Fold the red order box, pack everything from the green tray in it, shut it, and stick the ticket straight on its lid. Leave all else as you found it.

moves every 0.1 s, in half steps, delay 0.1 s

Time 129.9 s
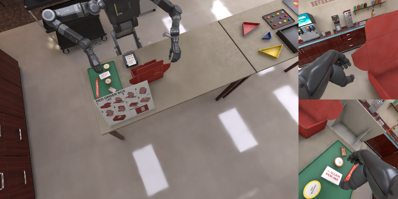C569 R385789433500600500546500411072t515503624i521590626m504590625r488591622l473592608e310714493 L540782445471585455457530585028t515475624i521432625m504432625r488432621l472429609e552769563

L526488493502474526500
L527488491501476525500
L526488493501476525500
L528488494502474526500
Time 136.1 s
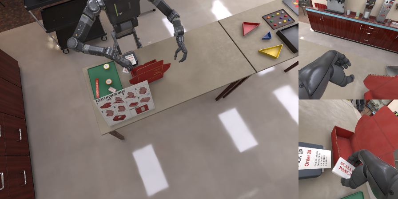C569 R450795437499600501600501493051t515514624i521580626m504579625r487579621l473575609e352751458 L552776440458571443419500559028t515475624i521432625m504432625r488432621l472429609e547773556

R622498509499440497500 Le505496503
R623496509499440497500
R626496509498450499500
R624500508498464499500
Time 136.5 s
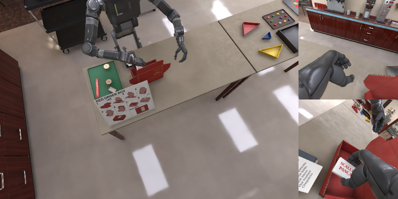C569 R477795439499600501594500535051t515514624i521580626m504579625r487579621l473575609e382753451 L552776440458571443419500559028t515475624i521432625m504432625r488432621l472429609e548773556

R615520508498482499500
R597546507
R558578505498500499500
R520598501e534534526
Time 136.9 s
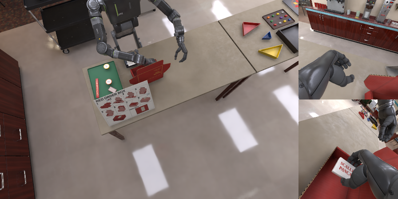C569 R498805440499600501590501543051t515514624i521580626m504580625r487579621l473575609e405755455 L552776441458571443419500559028t515475624i521432625m504432625r488432621l472429609e548773556

R496592498e513534523
R494570499t499518498e509526518
R497548501
R497534501t499513498i500493499m501495499r500498500
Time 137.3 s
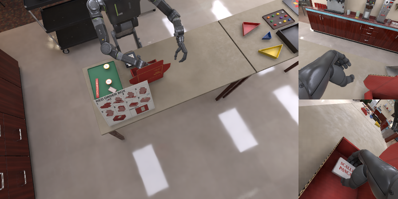C569 R498821440499600501591500542051t514513624i521579626m504579625r487579621l473575609e408761458 L552776440458571443419500559028t515475624i521432625m504432625r488432621l472429609e548773556

R497516501t500505500i500498500m500498500r500499500
Rt501500500i500501500m500501500r500501500l500501500
Rt501499500i500502500m500502500r500502500l500502500
Rt500499500i500503500m500503500r500503500l500503500
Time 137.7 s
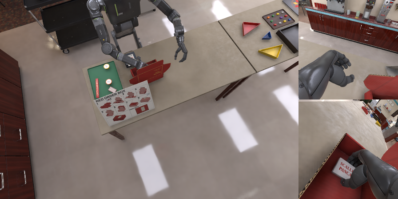C569 R498823440499600500591500542054t515511625i521581626m504581625r487581621l473576609e408762459 L552776441458571443419500559028t515475624i521432625m504432625r488432621l472429609e548772556

Rt500498500i500503500m500503500r500503500l500503500
Rt500495500i500506500m500507500r500506500l500507500
Ri500507500m500508500l500511500
Ri500506500m500508500
Rt500499500i500503500
